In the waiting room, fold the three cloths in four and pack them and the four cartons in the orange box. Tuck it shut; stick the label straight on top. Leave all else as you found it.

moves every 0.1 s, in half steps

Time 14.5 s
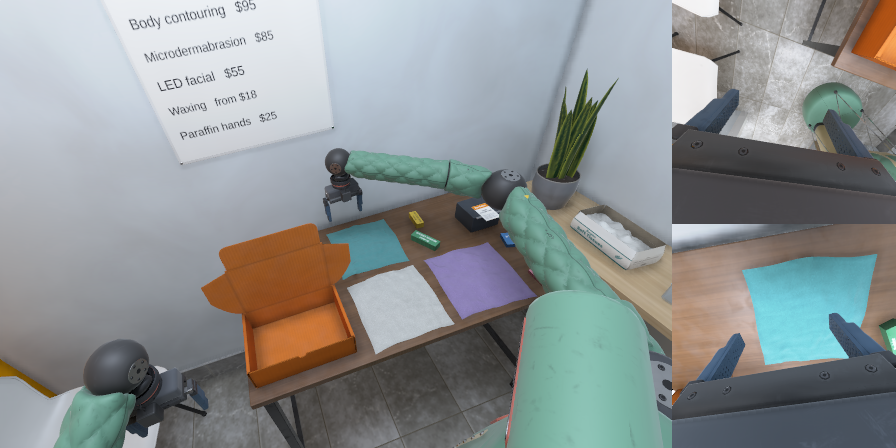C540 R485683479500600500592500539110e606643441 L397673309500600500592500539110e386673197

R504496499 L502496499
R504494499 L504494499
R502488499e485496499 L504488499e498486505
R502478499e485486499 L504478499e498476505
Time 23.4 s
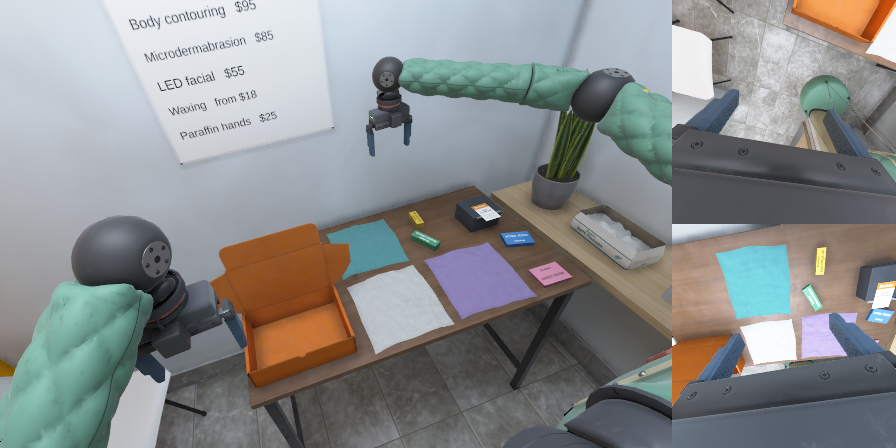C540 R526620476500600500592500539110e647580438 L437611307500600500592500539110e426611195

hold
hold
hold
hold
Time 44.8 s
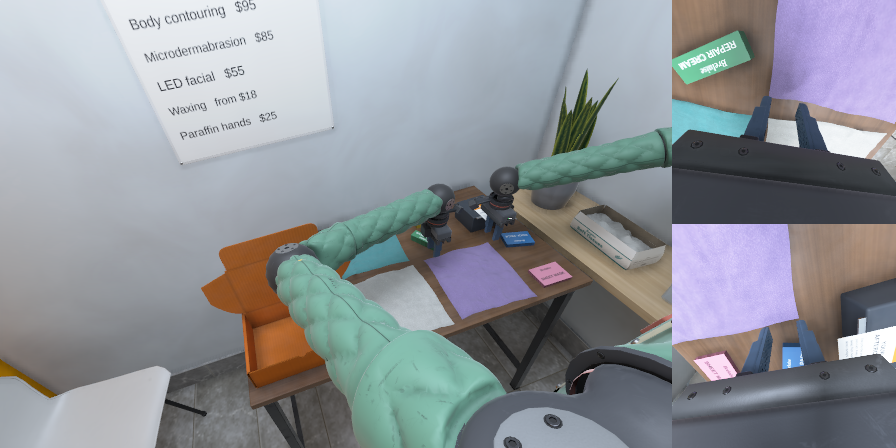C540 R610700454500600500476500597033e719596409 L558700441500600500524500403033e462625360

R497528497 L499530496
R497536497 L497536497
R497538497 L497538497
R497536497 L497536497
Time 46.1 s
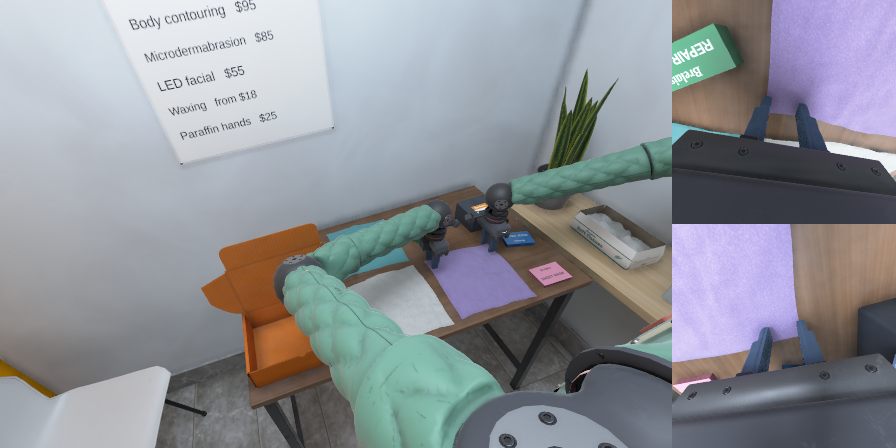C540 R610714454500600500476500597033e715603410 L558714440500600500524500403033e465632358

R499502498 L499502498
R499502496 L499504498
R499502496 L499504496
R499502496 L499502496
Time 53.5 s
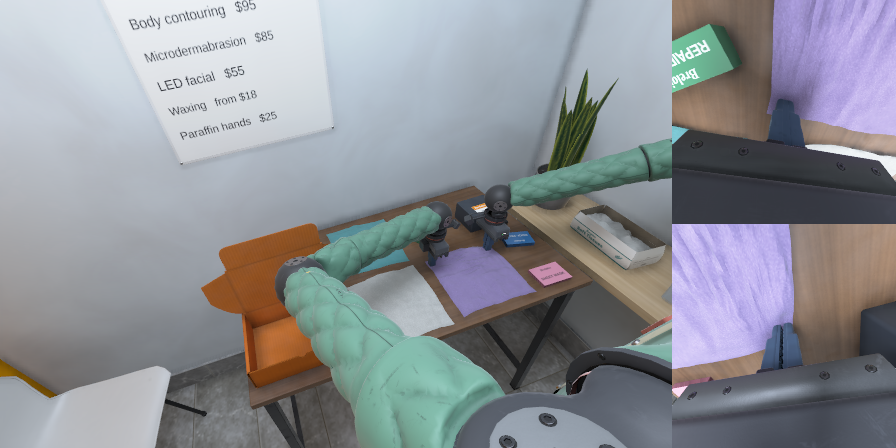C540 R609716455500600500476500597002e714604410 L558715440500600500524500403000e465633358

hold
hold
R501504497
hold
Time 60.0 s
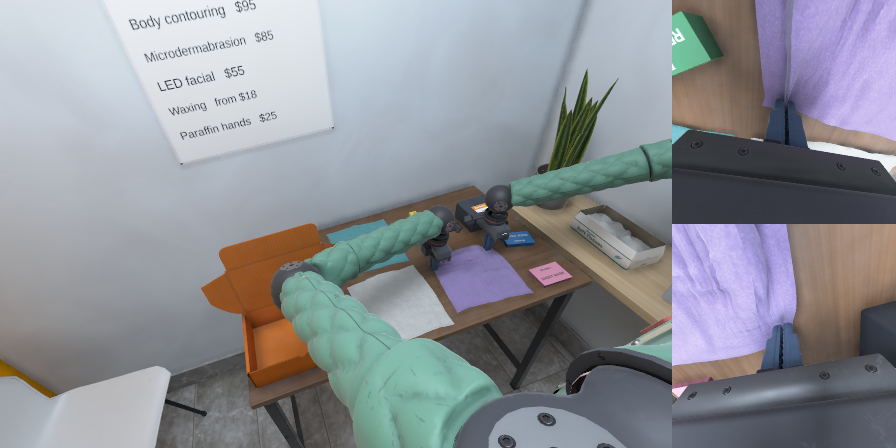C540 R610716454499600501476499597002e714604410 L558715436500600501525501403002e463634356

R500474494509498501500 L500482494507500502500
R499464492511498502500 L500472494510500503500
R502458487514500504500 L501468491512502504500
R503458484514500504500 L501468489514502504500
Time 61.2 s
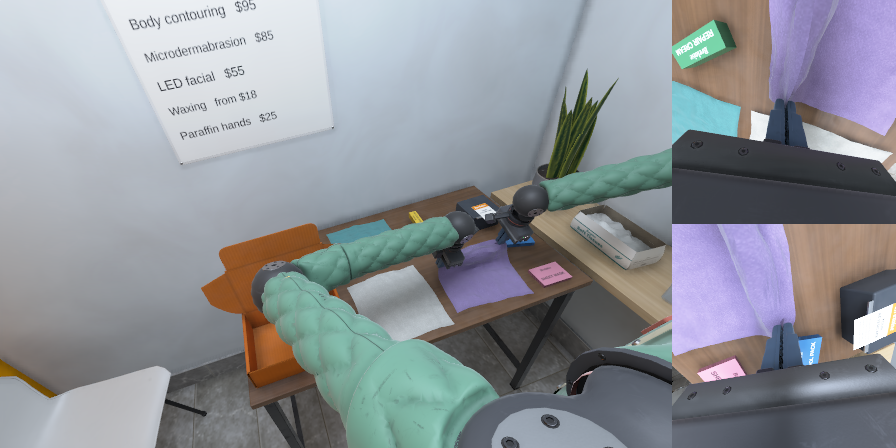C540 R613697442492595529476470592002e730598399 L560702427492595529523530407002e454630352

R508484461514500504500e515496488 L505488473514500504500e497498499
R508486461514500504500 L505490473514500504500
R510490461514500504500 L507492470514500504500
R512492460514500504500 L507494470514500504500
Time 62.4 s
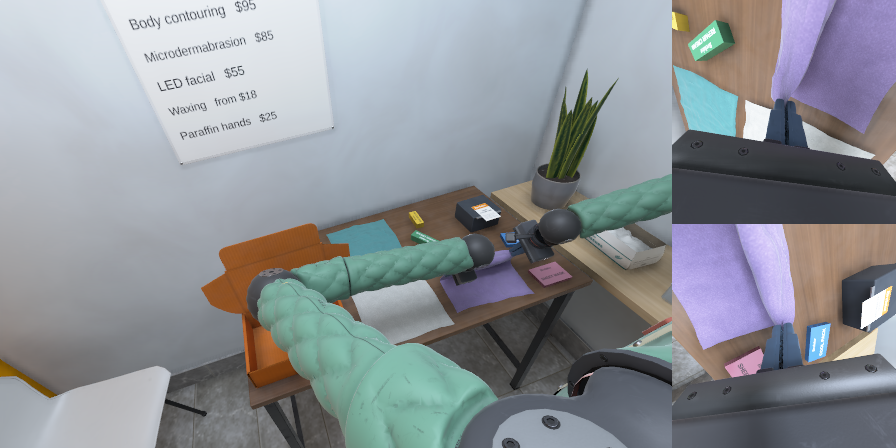C540 R616695428488588546478452585002e739598390 L563700417488588546521547415002e452632349

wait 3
R499498492503500501500 L502498493503500501500
R501500485504500501500 L502500489504500501500
R503502478509500501500 L505502483507500502500
R503506473511502502500 L504502482511498502500
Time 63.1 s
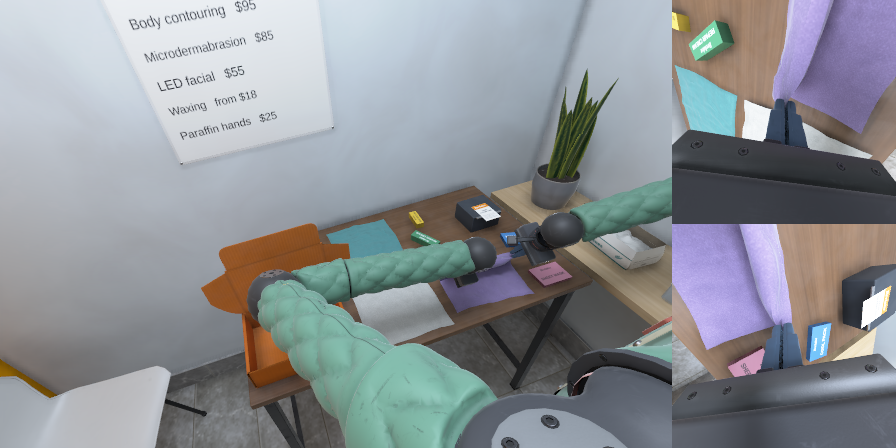C540 R617695426487586549478449583002e739599390 L563701415488587548521550416002e452633349

R504510469511502502500 L505504479512498504500
R506510468511500502500 L505508477512500504500
R507514470511500502500 L504510480512500504500
R507516470514500504500 L504512480514500504500e506510498
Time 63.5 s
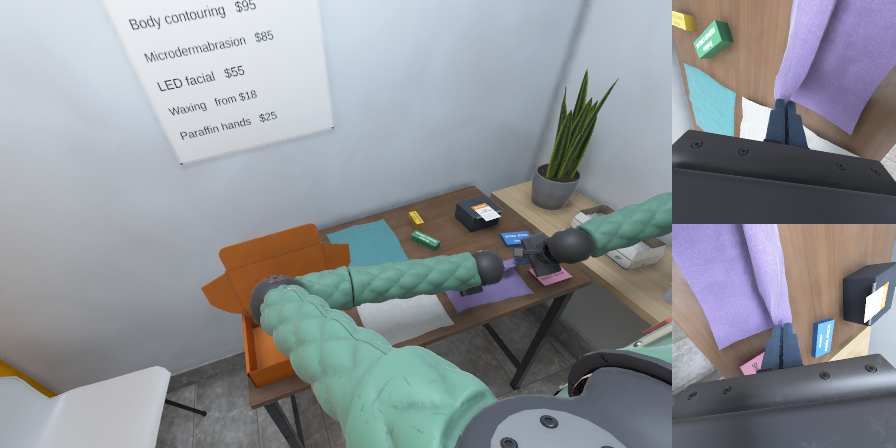C540 R618698420486582556480442579002e740602388 L565702411485582556520557421002e453636347

R505518473514500504500 L504512482513500502500
R505520473514500504500 L504512482511500502500
R504524475511500502500 L502516482512500504500
R505526477511500502500e493516505 L501516485514500504500
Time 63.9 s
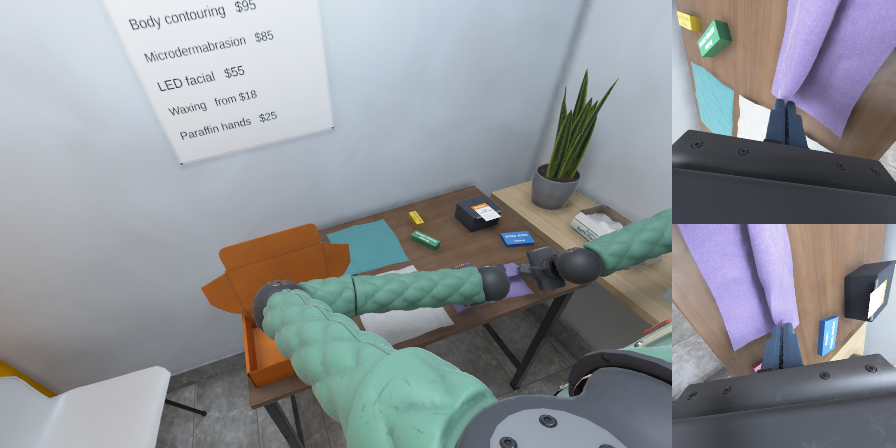C540 R619703415484576563481435574002e740606386 L565706408484576563519565426002e454639347

R506526481512500504500e494516502 L502516487514500504500
R503526484512500504500 L501518489511500502500
R504528486509500501500 L501520491507500502500
R501526491 L499518492
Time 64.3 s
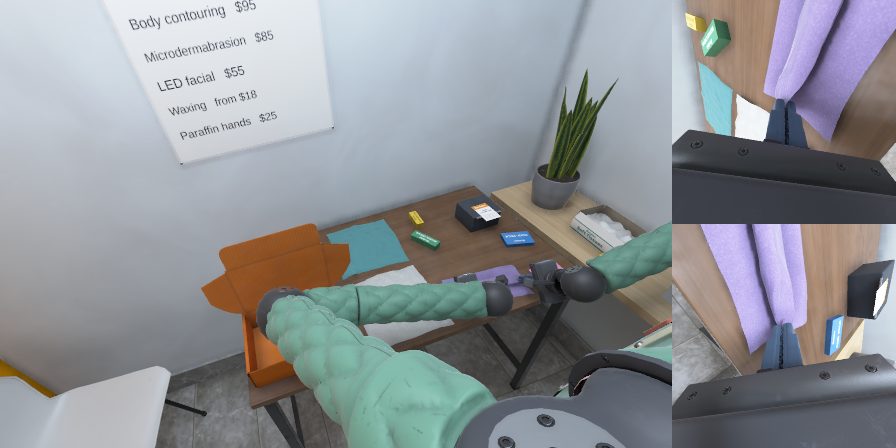C540 R620709412483571569483429568002e739610386 L566710406482571568518570431002e455642345

R500522494 L501514496
R500516494 L499510498
hold
hold
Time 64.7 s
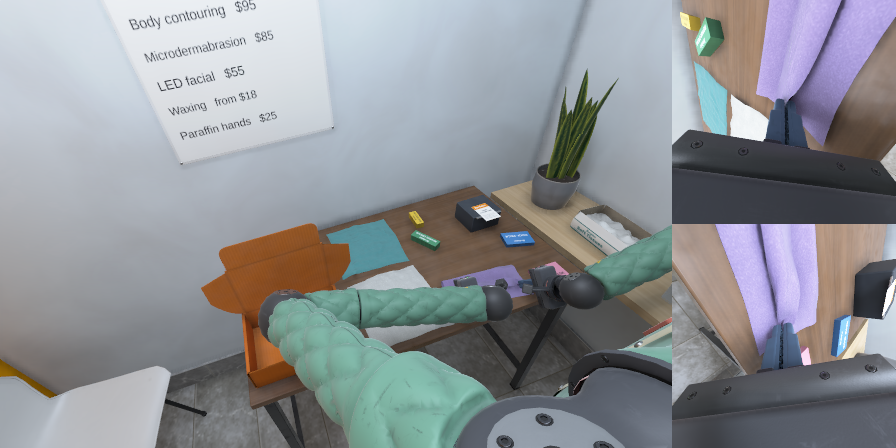C540 R620713411483570569483429568002e738613386 L566713406482571568518571431002e456644344

hold
R499496496497500499510 L499496496497500499510
R500496494495500498511 L500496494496500499511
R500494494491500499500 L501494491493500498500
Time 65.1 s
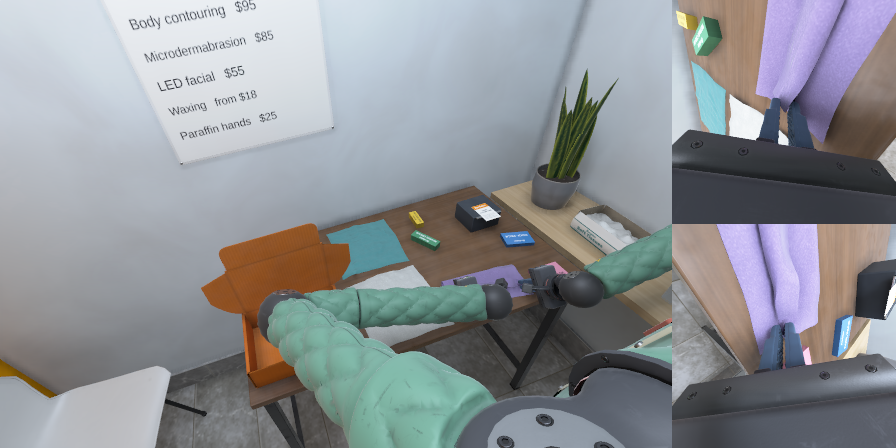C540 R620713410483572567482431570013e738612386 L566713405483572567518569430013e456644344

R501492491489500498512 L501494491490500497506
R501492489486500496500 L501494489486500496500
R501496489483500495500 L501496489485500494500e498490505
R501498491483500495500 L503496490485500494500
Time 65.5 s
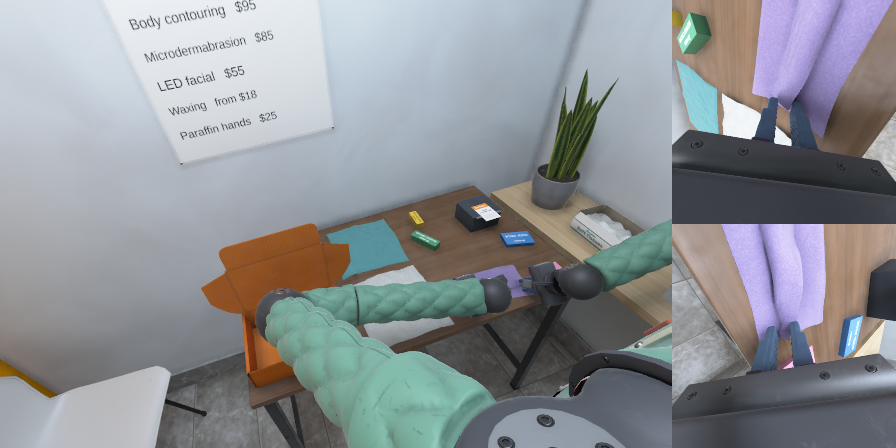C540 R621712409485579559480439577017e739610386 L566712403485579559520561423018e455642344

R501496491483500495504 L503496490485500494504
R502496489486500496500 L503496490486502496500
R501496489488500496500 L501498491486500496500
R501498491490500497500 L499498492489500498500
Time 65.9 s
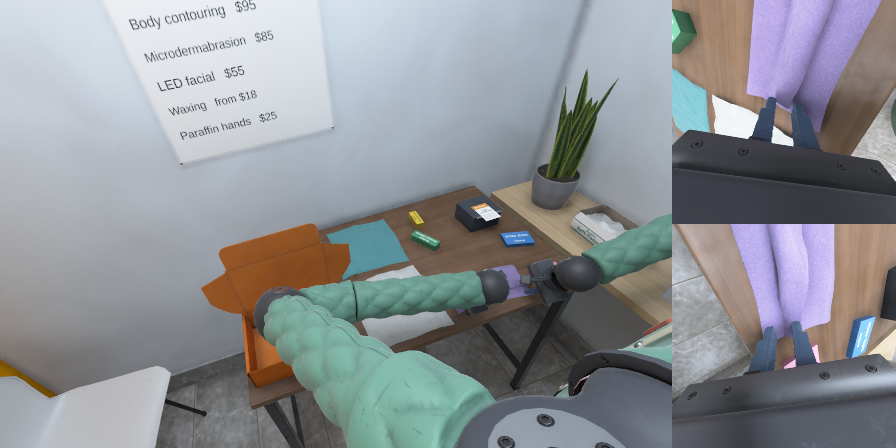C540 R621712407487585551479448583021e739608387 L567712402487585551521552418022e454641345

R501498496493500498500 L500498494493500498500
R501498496496500499500 L499498496496500499500
hold
hold
R499498498
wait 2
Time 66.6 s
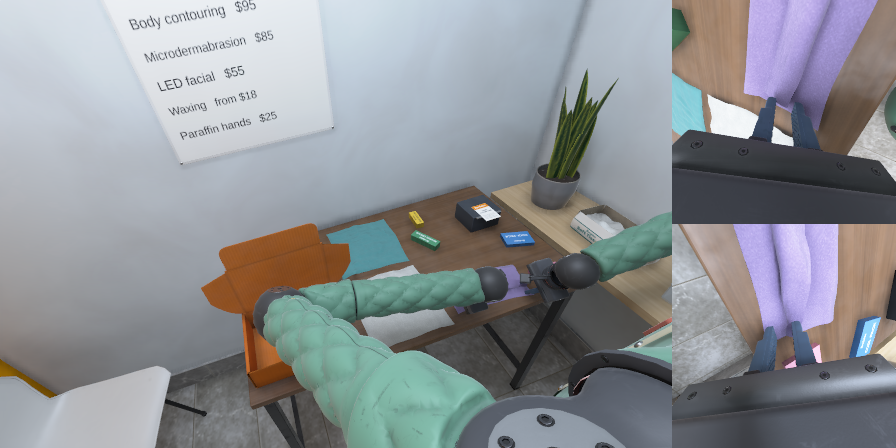C540 R621712407488587548479450584021e739607387 L567712402487587548521550416022e454641345

R499498498
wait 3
R499498498496500499500 L499496498497500499500
R499498498492500496500 L499498498492500496500
R499498498486500496500 L499498498486500496500
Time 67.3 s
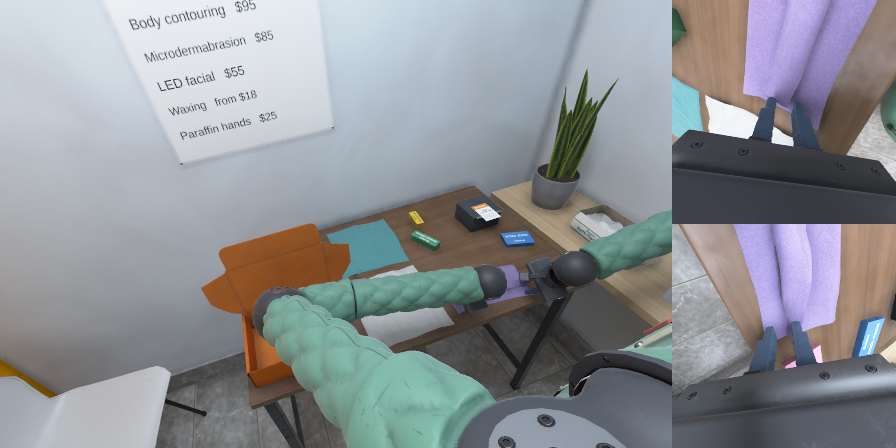C540 R621712407489589545478454586021e739607388 L567712402489589545522546414022e454641345

R499500498482500496500 L499500498483500495500
R499500498479500495500 L501500497481500494500
R498500494478500493500e486488520 L500500494477500493500
R500498494477500493500 L500500494477500493500
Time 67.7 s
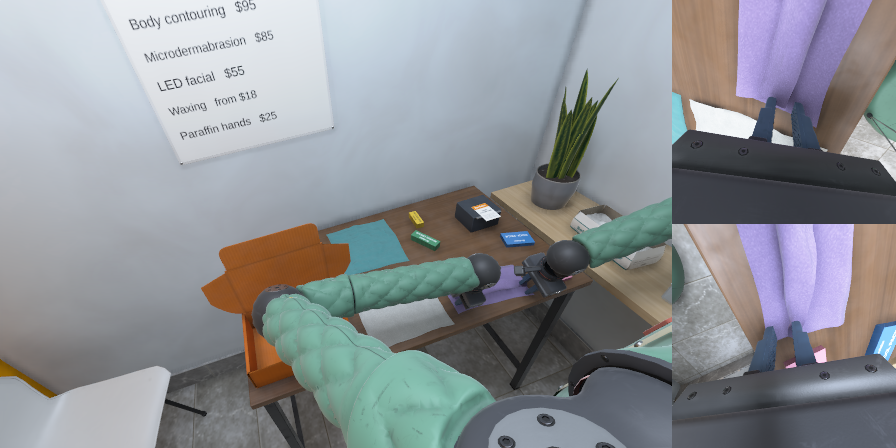C540 R621713407492595531477468592021e738605390 L567713401492595531523532408022e453640345

R501500491477500493500 L500498494477500493500
R502500489477500493500 L502500487477502493500e503494508
R501498485477500493500 L505498483477502493500
R502498482477500493500 L505500477477500493500
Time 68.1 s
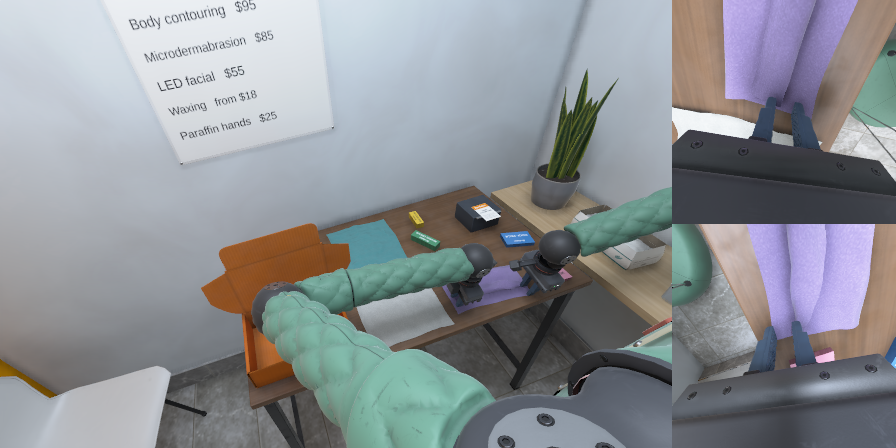C540 R622713405496599514476485596021e736603392 L568713399496599515524515404022e453639346

R505500477479500495500 L507500470479500495500
R505498477483500495500 L506498468483500495500
R505498479490500495500 L505496473490500497500
R504498480492500496500 L505498477493500498500
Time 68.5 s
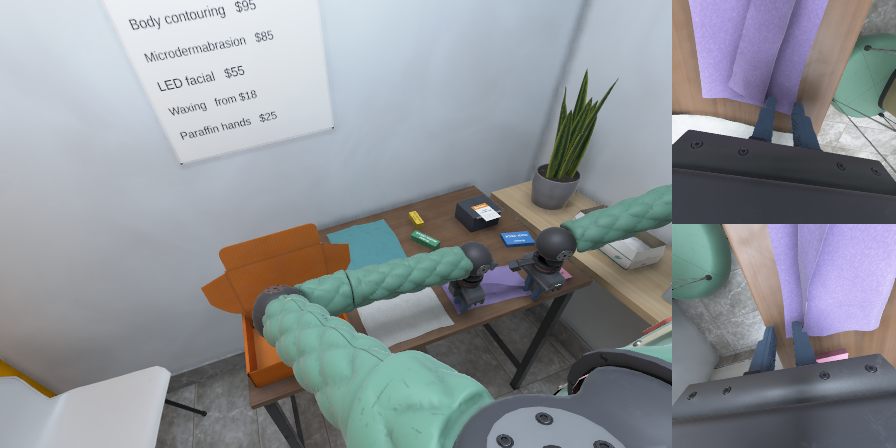C540 R623714401500600504475496597021e735602393 L569713394499600504524504403022e453640345

R504498482493500498500 L505498479493500498500
R503496484 L504496482495500498500
R502496489497500499500 L502496487497500499500
R500496494497500499500 L499498492497500499500
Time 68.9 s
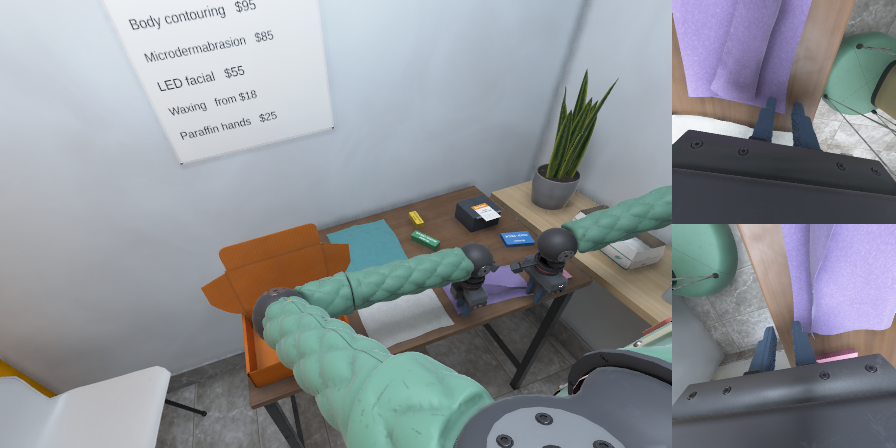C540 R624714399500600500476500597021e736602393 L570713391500600501524501403022e453641344

L499498496
hold
hold
hold
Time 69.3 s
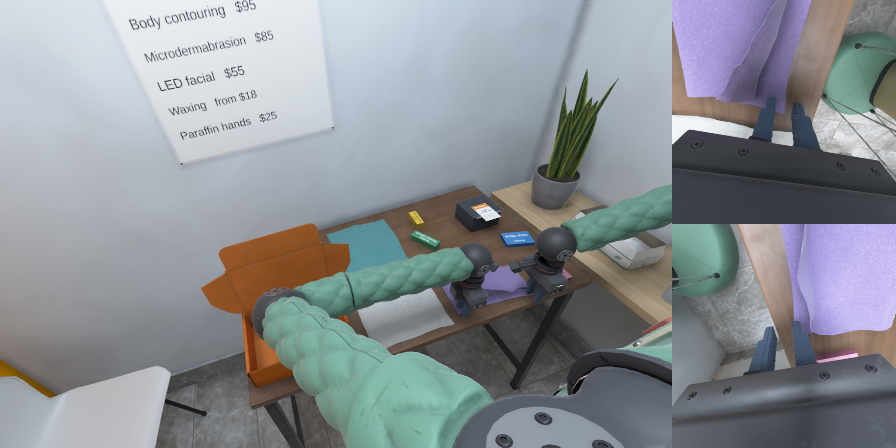C540 R623714399500600500476500597021e736602393 L570713391501600500524500403022e453642344

hold
hold
hold
hold
R500486494500500500503 L501488496501500502503
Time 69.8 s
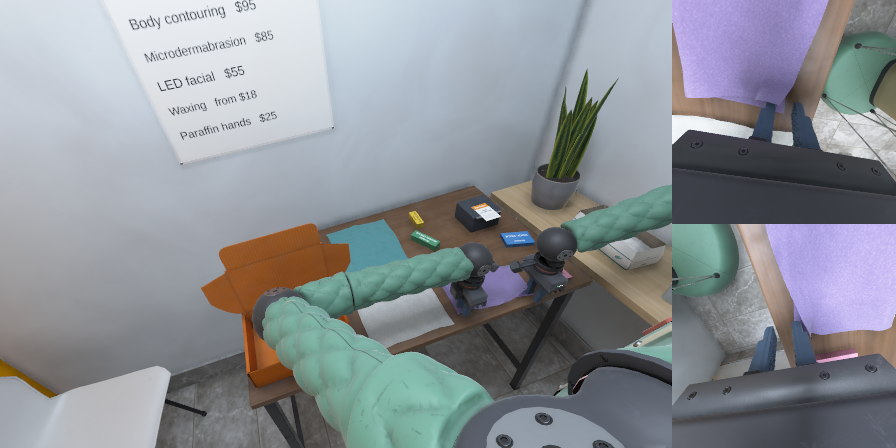C540 R623713399500600500476500597021e736602393 L570713391500600500524500403022e453641344

R502474493500500500509 L502474493501500502509
R502460493 L502458493
R500450494500498500506e509480497 L500450494500498500505
R500442500e509476497 L496442495
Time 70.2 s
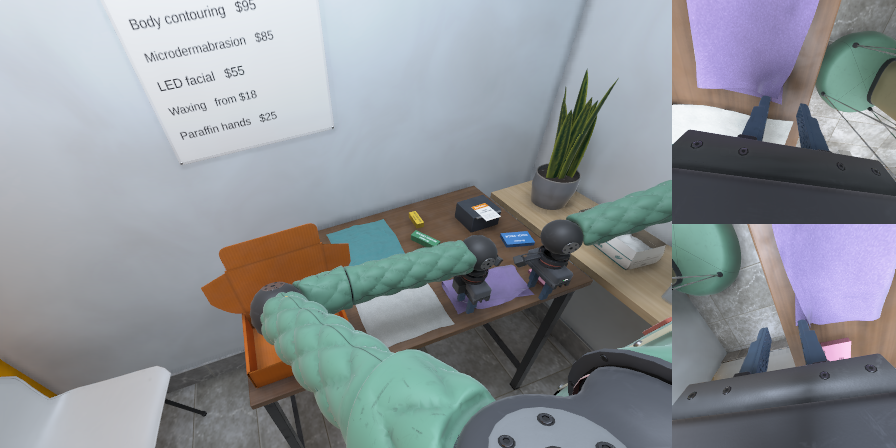C540 R624705398500600500475500597036e738599391 L570705390500600500525500403036e453639345

R500440506500500500505e509474497 L490440497500500500505
R501438516e509476495 L481438500
R502440523502500499504e511478494 L475442502500500500504
R502444529e506478498 L472446503
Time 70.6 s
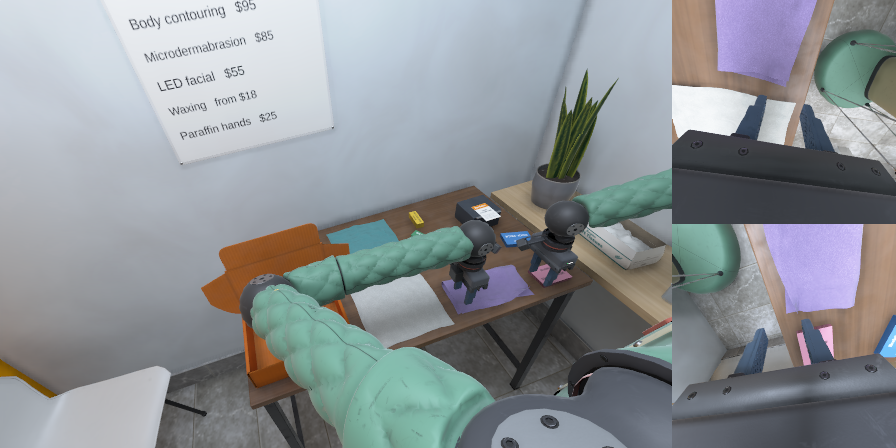C540 R624693402500600500475500597045e741594389 L566693390500600500525500403045e449633346

R502452531500500500500 L472452503
R500460530 L474460505
R501474521 L480472503
R500484513 L488484502
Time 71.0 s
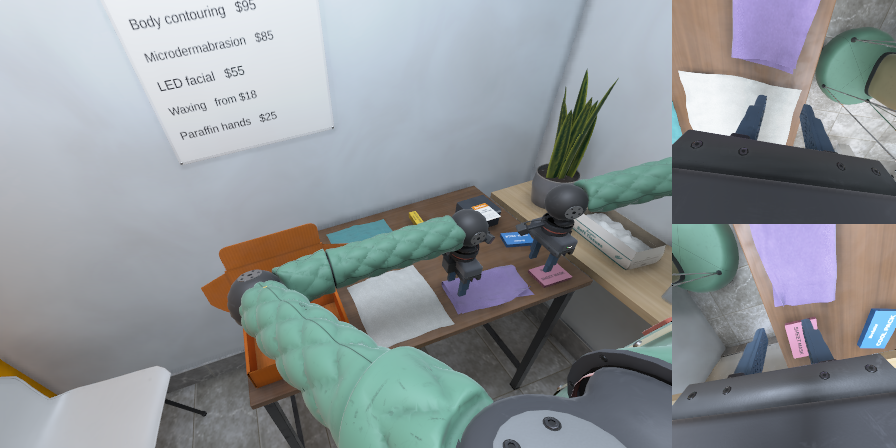C540 R625686408500600500475500597045e742590388 L561686392500600500525500403045e445628345

R499492503500500500503 L495494498500500500503
hold
hold
hold
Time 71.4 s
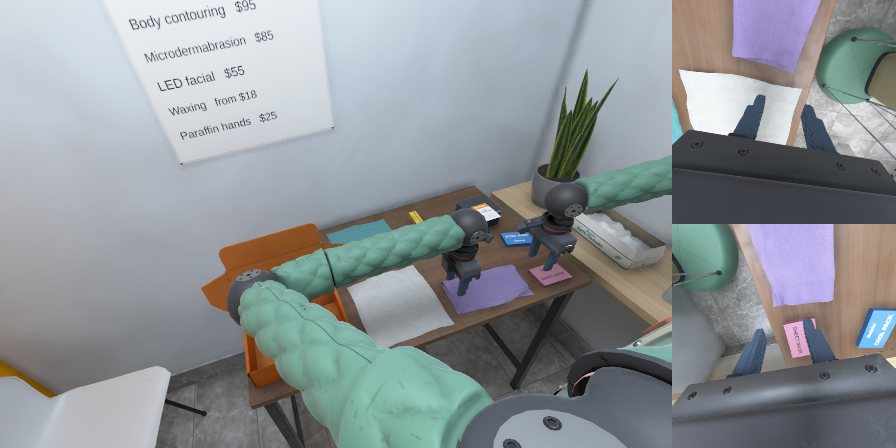C540 R625686408500600500475500597048e742590388 L561686392500600500525500403048e444628345

hold
hold
R496492512 L499498498500496500500
R491486529502496499500 L500498500500490500500
R483478548502494499500 L503498501500482500500
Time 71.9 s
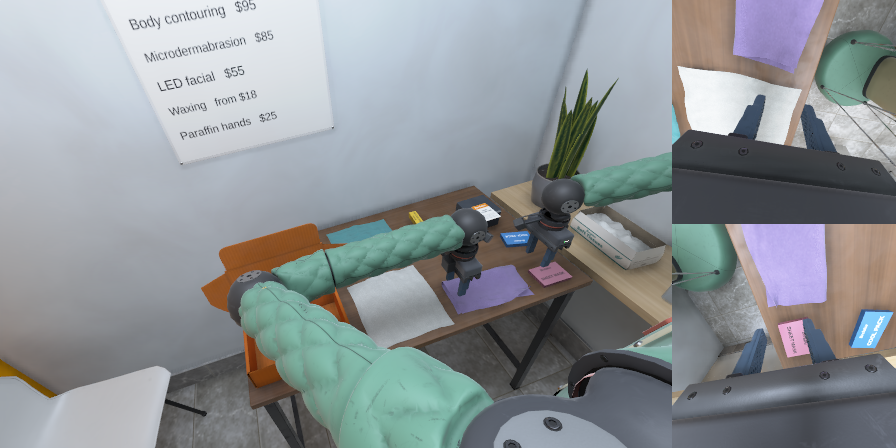C540 R624684412500600500473500596048e741590389 L561686392500600500529500404048e444628345

R477474563500492500500 L503498503500478500503
R472470573500490500500 L503500503502474499500e512510504
R474468577500490500500 L506502504502472499500
R472470573502490499500e459490540 L508502504500470500500
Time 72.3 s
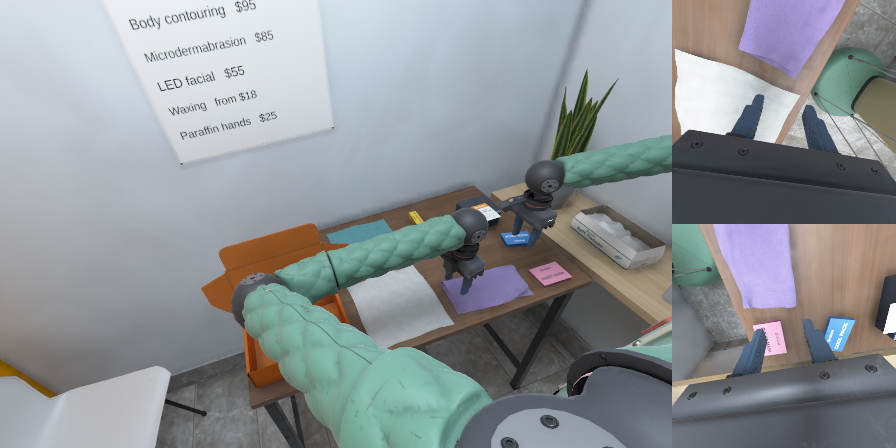C540 R619679428500600500467500594048e736589395 L562687393500600500547500412051e446630345

R473474569502490499500e460496537 L508500504500470500500
R473480562502488499500e461502535 L508502506500470500500
R475486557500488500500e461506533 L508504506500470500500
R474488553500490500500e462502532 L511502507500470500503
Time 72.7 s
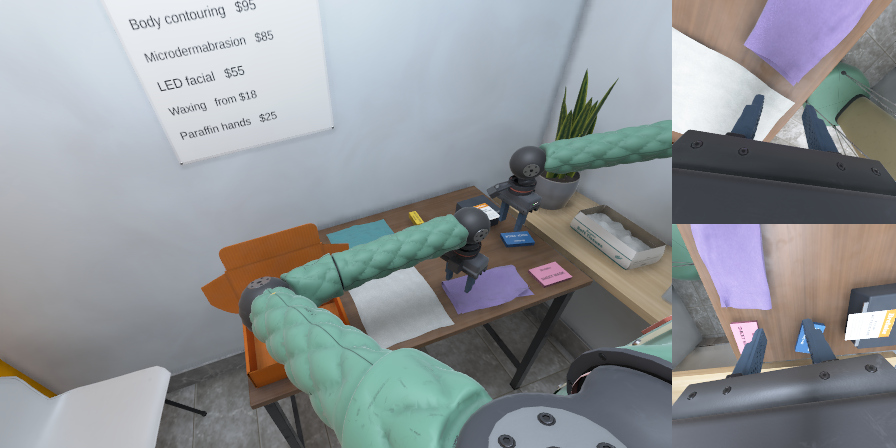C540 R614676441500600500459500591048e730588401 L564688395500600500565500424051e449634345

R473490552502490499500e459502533 L515502506502472499500
R474492547502488499500e460504531 L517504507502472499500
R473492545500488500500e460504531 L518506509500470500500
R473492543500488500500 L518506511500470500500
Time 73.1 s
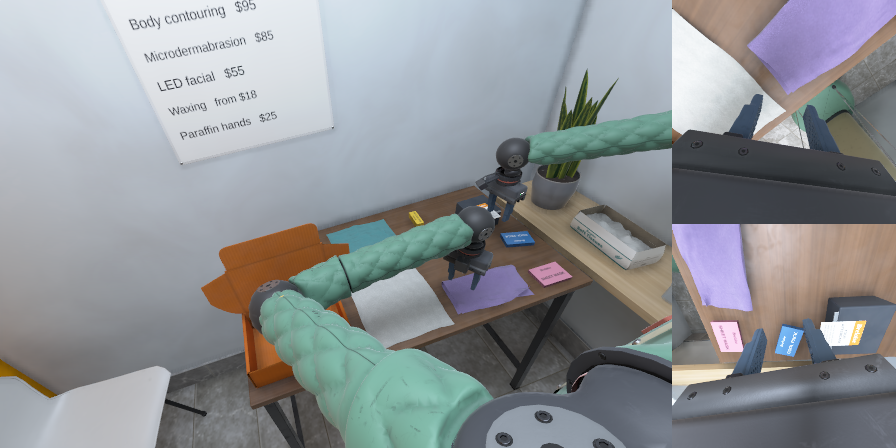C540 R608675452500600500452500588048e723588406 L568689397500600500580500439054e453638346

R474494541502488499500 L520508510500472500500
R474492541502488499500 L525506510502470499500
R475494538500488500500 L525510512500470500500
R474494536500488500500 L525512512500472500500
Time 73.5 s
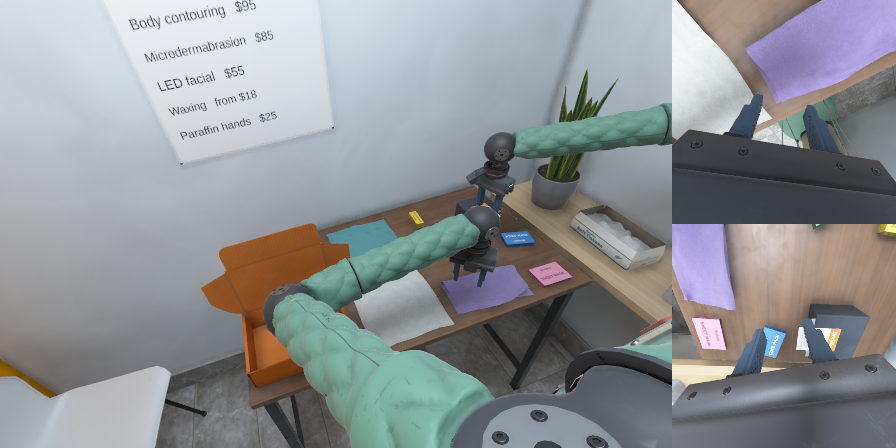C540 R603674461501600500444501583048e717589411 L573692400500600500591500458054e458643347

R474494534500488500500 L527510512502472499500
R475494532503488501500 L525512512502470499500
R474492530503488501500e461502522 L528514514500470500503
R476494529500490500500e461502522 L528516514500472500500
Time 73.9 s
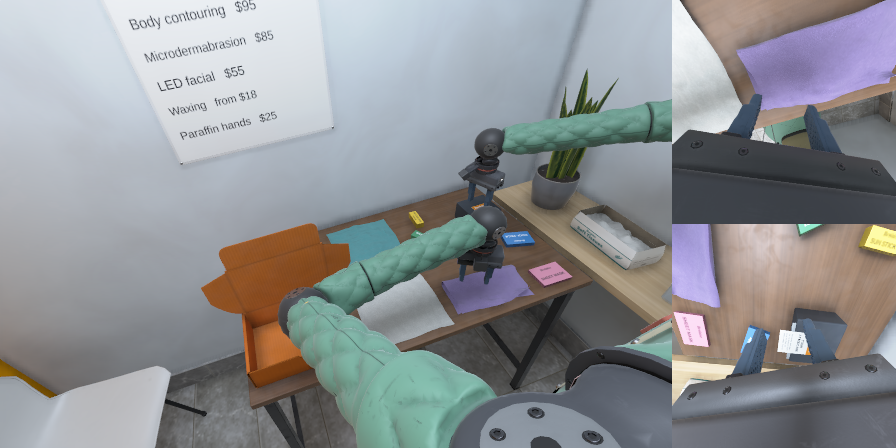C540 R599673468500600500437500578048e711589415 L579695403500600500597500478057e465648348

R474494530500488500500e459504523 L530516513500470500500
R476498527500488500500e457506523 L530520513500470500500
R478494527502490499500 L531520515502472499500e539520510
R478494522502494499500 L532528514502472499500
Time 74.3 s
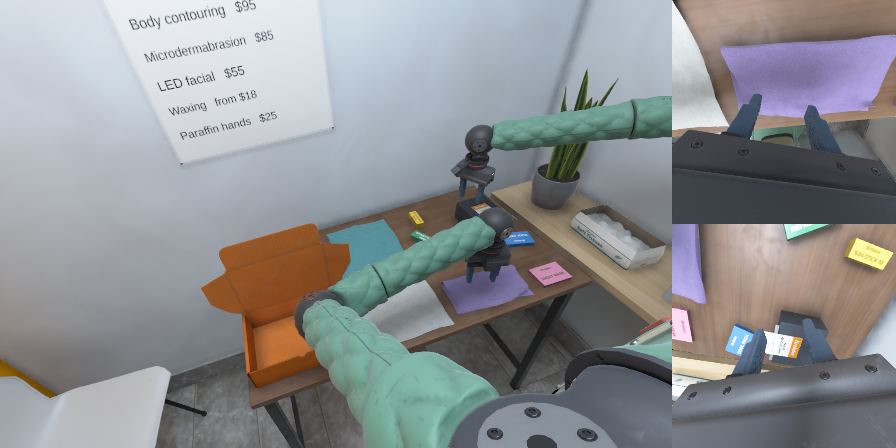C540 R594673475500600500432500573048e704588419 L586699407500600500600500499057e473653349

R480496522500496500500 L532536514502472499500
R479498518500496500500 L534548514500472500500
R481496517500496500500 L531548517500474500500
R485496512 L525540512500480500500
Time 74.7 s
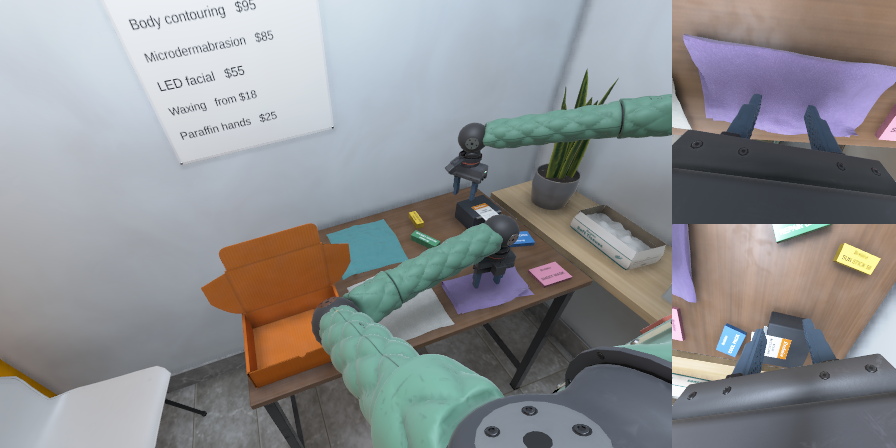C540 R590674479500600500430500571048e700589421 L593709410500600500598500518057e482659349

R489496506 L517526507502486499500
R494496500 L510514503
hold
hold
R499496498
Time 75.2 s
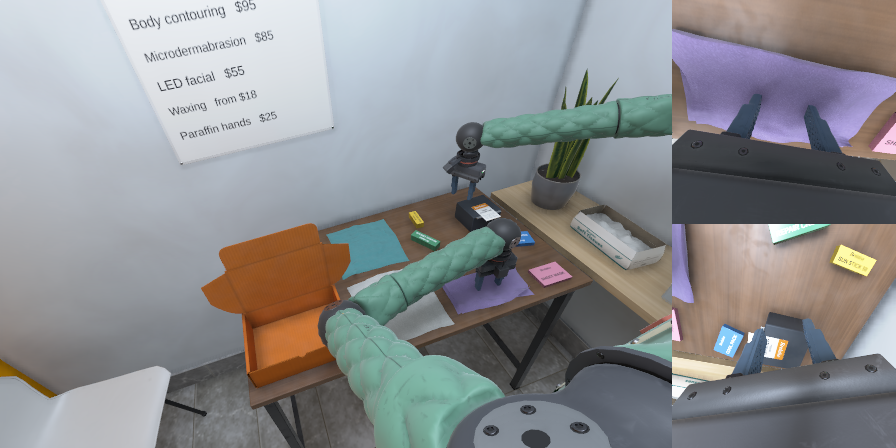C540 R589673480500600500430500571048e698589422 L594712411500600500598500522057e485662348

hold
L499500498
L499502496
L499504496
